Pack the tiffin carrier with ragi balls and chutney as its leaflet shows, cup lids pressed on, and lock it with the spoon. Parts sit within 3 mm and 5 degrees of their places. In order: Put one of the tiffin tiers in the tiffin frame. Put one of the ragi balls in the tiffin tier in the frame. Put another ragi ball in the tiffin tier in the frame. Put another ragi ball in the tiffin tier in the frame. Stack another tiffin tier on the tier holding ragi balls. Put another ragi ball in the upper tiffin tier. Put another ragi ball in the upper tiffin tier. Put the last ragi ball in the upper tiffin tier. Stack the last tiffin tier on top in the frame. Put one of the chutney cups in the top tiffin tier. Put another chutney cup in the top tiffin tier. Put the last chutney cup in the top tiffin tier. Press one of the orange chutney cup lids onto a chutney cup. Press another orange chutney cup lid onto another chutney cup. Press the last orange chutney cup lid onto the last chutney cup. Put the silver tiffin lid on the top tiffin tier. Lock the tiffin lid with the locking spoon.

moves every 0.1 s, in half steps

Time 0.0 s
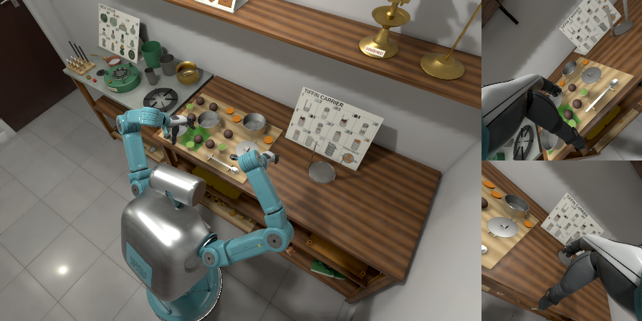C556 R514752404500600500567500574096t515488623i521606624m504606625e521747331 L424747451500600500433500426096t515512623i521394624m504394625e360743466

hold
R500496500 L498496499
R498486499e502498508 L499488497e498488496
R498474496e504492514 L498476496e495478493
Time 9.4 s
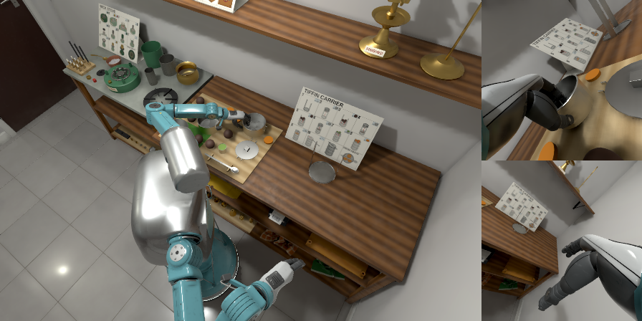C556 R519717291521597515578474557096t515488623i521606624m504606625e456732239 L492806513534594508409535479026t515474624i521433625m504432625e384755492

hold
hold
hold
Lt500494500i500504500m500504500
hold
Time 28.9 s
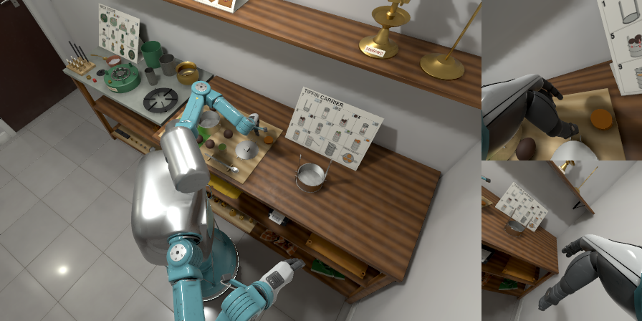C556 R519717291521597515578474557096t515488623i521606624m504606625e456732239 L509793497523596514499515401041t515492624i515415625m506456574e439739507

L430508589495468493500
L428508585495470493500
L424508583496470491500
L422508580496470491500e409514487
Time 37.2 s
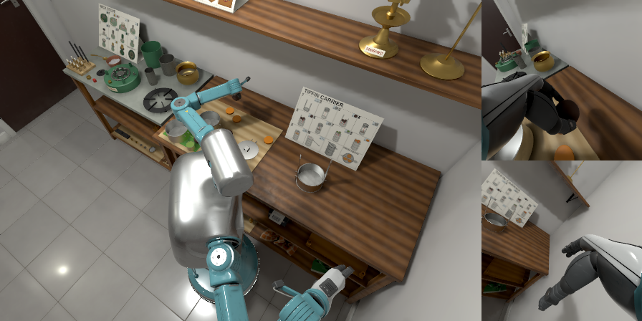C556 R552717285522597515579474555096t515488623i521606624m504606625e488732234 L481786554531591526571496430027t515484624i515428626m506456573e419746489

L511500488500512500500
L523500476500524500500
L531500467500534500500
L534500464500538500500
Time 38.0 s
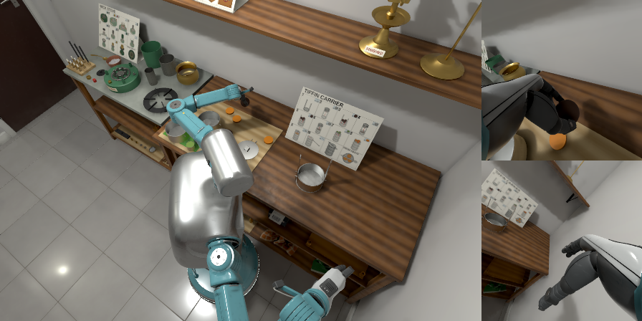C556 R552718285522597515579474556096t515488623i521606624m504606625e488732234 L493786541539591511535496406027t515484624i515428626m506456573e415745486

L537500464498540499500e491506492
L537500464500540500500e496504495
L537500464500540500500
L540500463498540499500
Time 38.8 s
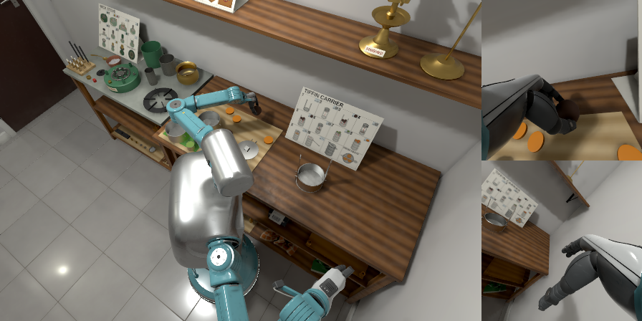C556 R552718285522597515579474556096t515488623i521606624m504606625e488732234 L510786524539591488478496402027t515484624i515428626m506456573e415745486

L539500465498540499500e516502512
L539500465498540499500e520500514
L540500463500540500500
L540500463500540500500
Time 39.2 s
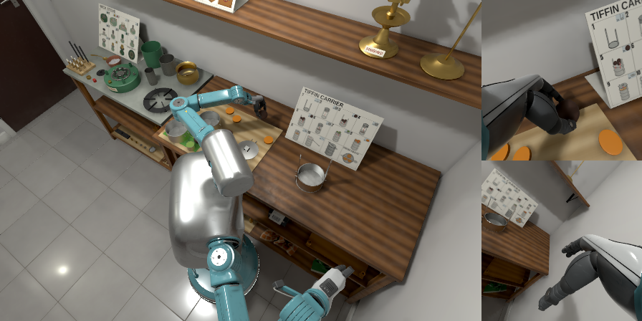C556 R552718285521597515579474556096t515488623i521606624m504606625e489733235 L519786515532591476448496415027t515484624i515428626m506456573e418745488

L540498463500538500500
L540500463500538500500
L541500461500540500500
L540500463498540499500e538504522
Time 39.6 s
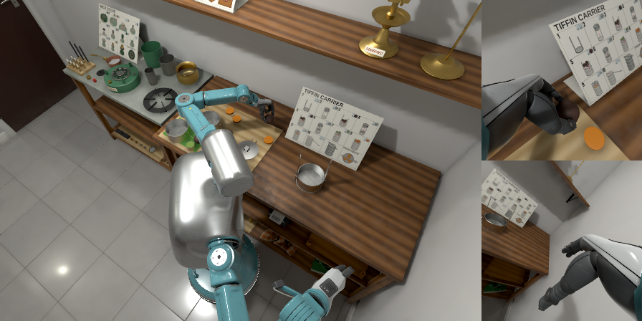C556 R552718285522597515579474556096t515488623i521606624m504606625e489733235 L527786507524591467426496433027t515484624i515428626m506456573e424744493

L540500463498540499500
L540500463500540500500
L541500461500538500500
L541500461500538500500
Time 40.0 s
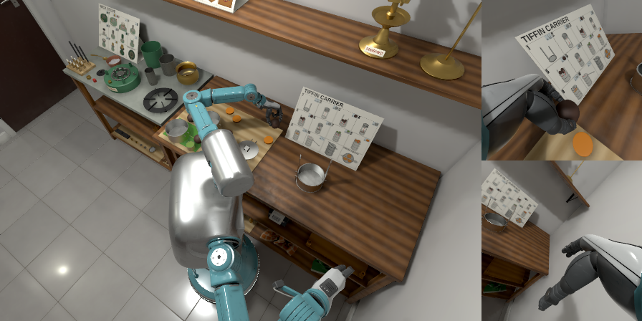C556 R552718285522597515579474555096t515488623i521606624m504606625e489733235 L535786498514591461410495457027t515484624i515428626m506456573e433744497

L541500461500540500500
L541500461500540500500
L541500461500538500500
L541500461500538500500
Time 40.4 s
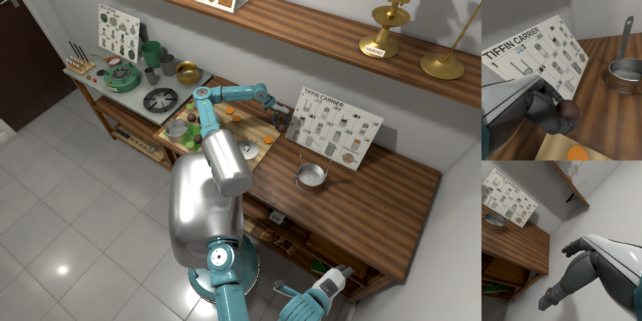C556 R552718285522597515579474555096t515488623i521606624m504606625e489733235 L543787490502591459401495484027t515484624i515428626m506456573e445743502

L541500461498540499500
L541500461500540500500
L542500459500540500500
L542500459500538500500
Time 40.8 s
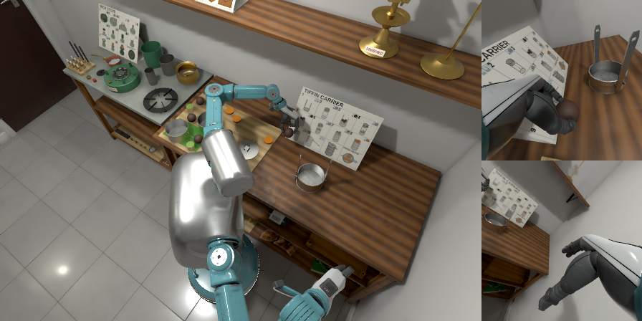C556 R552718285522597515579474555096t515488623i521606624m504606625e489733235 L551787482490591460401495514027t515484624i515428626m506456573e459741504

L541500461500538500500
L539500460500538500500e575486497
L540500458500540500500e578482492
L542498459501540498500
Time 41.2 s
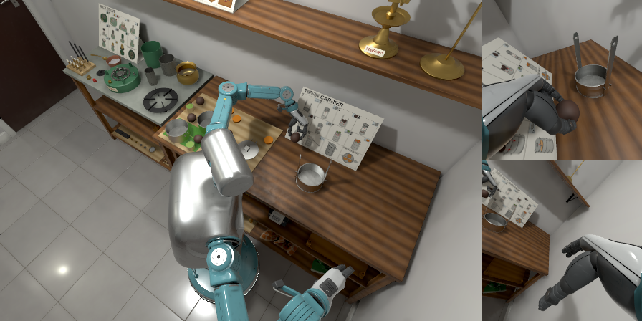C556 R552717285522596515579474555096t515488623i521606624m504606625e488732234 L559787473479591465409495541027t515484624i515428626m506456573e475738503

L542500459500538500500
L542500459500538500500
L540500458500540500500
L540500458500540500500
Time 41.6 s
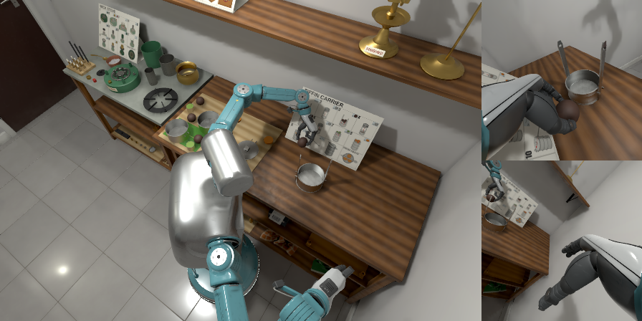C556 R552718286522597515579474555096t515488623i521606624m504606625e488732234 L567787466471591471422495562027t515484624i515428626m506456573e493737498

L540500458500538500500
L538500457500538500500
L535502451501538498500
L529504441501538498500e570496446
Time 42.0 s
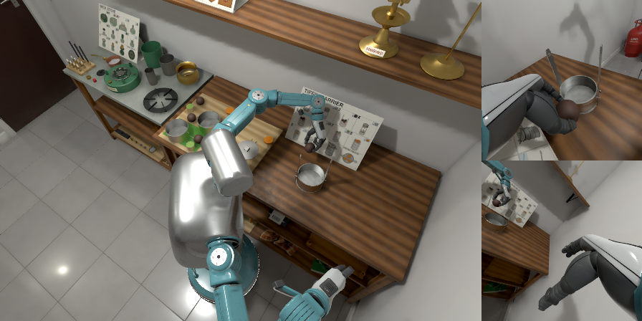C556 R552718286522597515579474556096t515488623i521606624m504606625e488732234 L575787455464591481445496584027t515484624i515428626m506456573e510738489

L509508424502528501500
L488510412502516501500
L469514406
L463516407500502500500
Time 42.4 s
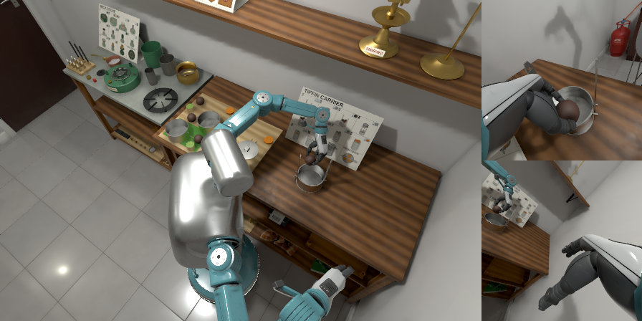C556 R552717285522597515579474556096t515488623i521606624m504606625e488732234 L573789440462591486455495589027t515484624i515428626m506456573e515737484

L462514414e491498508
L467512425e495494504
L479506456
L493502484
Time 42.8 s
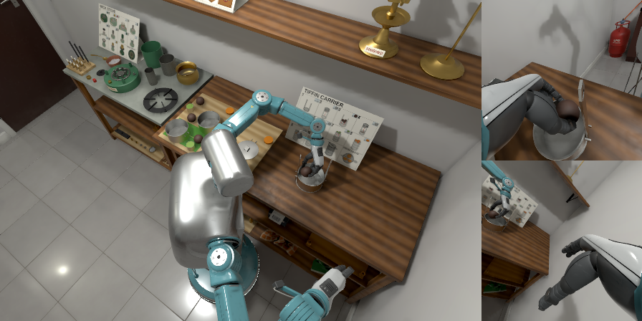C556 R552718285522597515579474555096t515488623i521606624m504606625e489733234 L566792425462591487455494589027t515484624i515428626m506456573e514737485

hold
L500500500498500499500
hold
hold
hold
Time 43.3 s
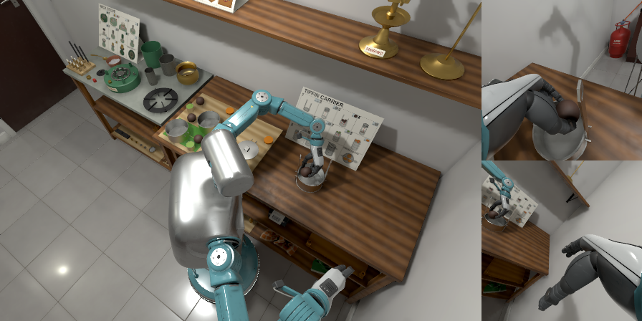C556 R552717285522597515579474556096t515488623i521606624m504606625e489733234 L566792425462591486455495589027t515484624i515428626m506456573e513737486

L503524499
L504546500
L504556500
L503554499
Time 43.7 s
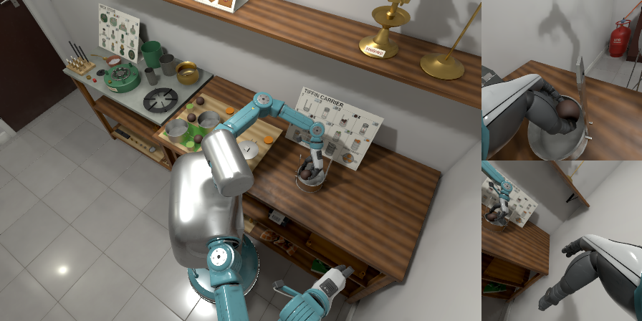C556 R552718285522597515579474555096t515488623i521606624m504606625e489733234 L567800425462591486455495589027t515484624i515428626m506456573e515741485

L503546499
L500536500e506512494
L498522499
L497512498
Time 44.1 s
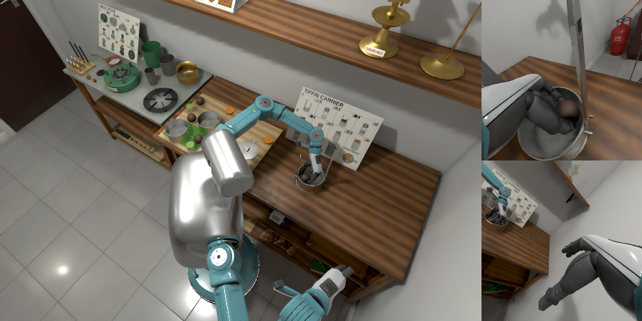C556 R552717285522597515579474556096t515488623i521606624m504606625e488732234 L567808424462591486455495589027t515484624i515428626m506456573e515744484

L497508498
L497508501
L497510501
L498510499
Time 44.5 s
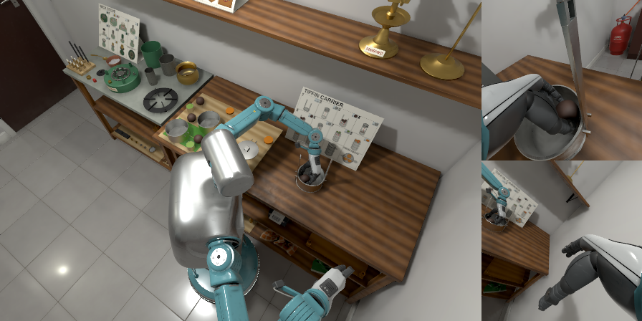C556 R552718285522597515579474556096t515488623i521606624m504606625e488732234 L566810424462591486455495589027t515484624i515428626m506456573e515745484

hold
hold
hold
Lt500496500i500504499
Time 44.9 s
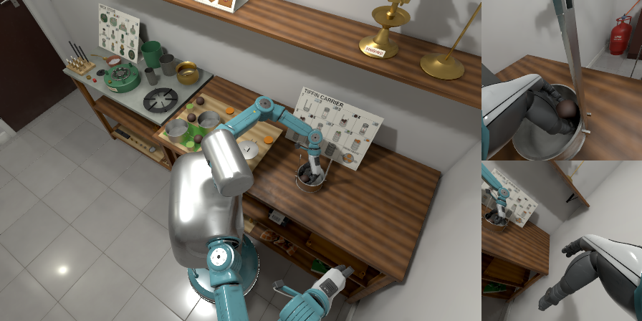C556 R552718285522597515579474555096t515488623i521606624m504606625e488732234 L566810424462591486455495589027t515484624i515428626m506456573e515745484

Lt501500500i500498500
Lt500504500i500492500m500500501
Lt500504500i500491500m500500502
Lt500503500i500493499
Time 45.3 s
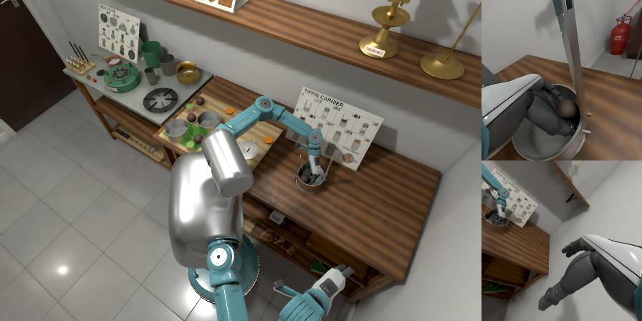C556 R552718285522597515579474555096t515488623i521606624m504606625e488732234 L566810424462591486455495589036t515488625i515419626m506456574e515745484

Lt501502500i501495499m500500501
Li501498500
Li501500500
Lt500499500i500501500
hold
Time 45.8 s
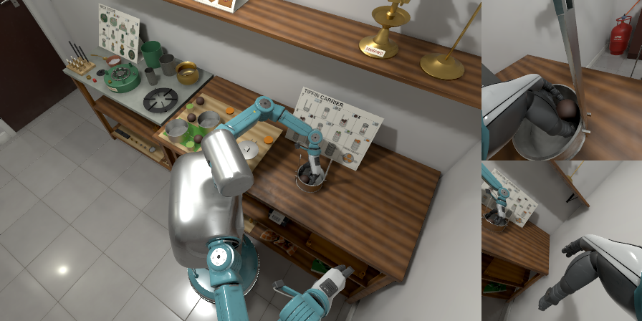C556 R552718285522597515579474556096t515488623i521606624m504606625e488732234 L566810424462591486455495589038t515490625i516417625m506456574e515745484

hold
L500484500
L500466500
L502448501
